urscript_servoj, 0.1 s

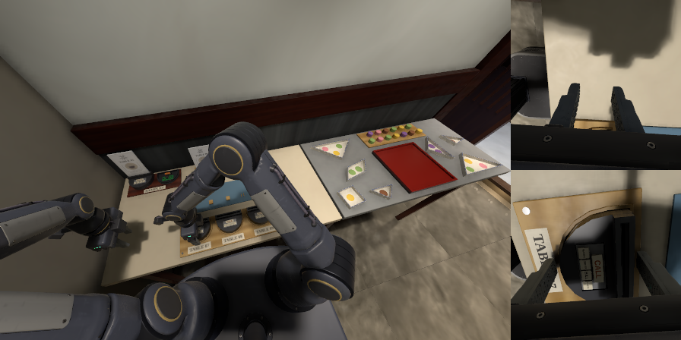R joints -45 64 8 95 -31 41 -12, 321 154 27, 0 0 -100, 100 -2 0, 92. L joints 22 8 -3 123 -27 43 -98, 318 362 128, 0 0 -100, 100 -2 0, 36. Torso joints 525. Base. Camera 44 -17 727, 58 -16 -80, -26 -97 0
servoj([-0.7907, 1.1178, 0.1412, 1.6610, -0.5435, 0.7169, -0.2080]) # right
rq_move(42) # right
servoj([0.3891, 0.1455, -0.0588, 2.1435, -0.4632, 0.7511, -1.7164]) # left
rq_move(171) # left
set_torso([0.525])
set_base([0.000, 0.000, 0.0000])

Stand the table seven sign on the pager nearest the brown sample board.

servoj([-0.7885, 1.0996, 0.1469, 1.6656, -0.5392, 0.7311, -0.2124]) # right
set_base([0.000, 0.000, -0.0002])
